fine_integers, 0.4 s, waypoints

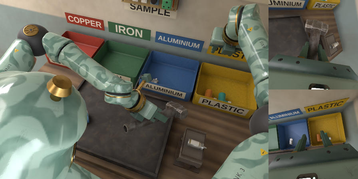R 737 -218 253, 50 7 -86, 16 -99 1, 48. L 464 -102 118, 36 -54 -76, -43 -82 38, 30. Base. Camera 86 -189 711, 58 29 -76, 45 -89 0
73669,-21784,25307,-29884,-2518,-8186,4831,46418,-10233,11802,25095,-4593,6627,2963,0,0,0

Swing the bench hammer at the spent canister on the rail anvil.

73563,-21775,25364,-29887,-2519,-8194,4831,45407,-10680,13694,23177,-5836,4197,19,8,3,1
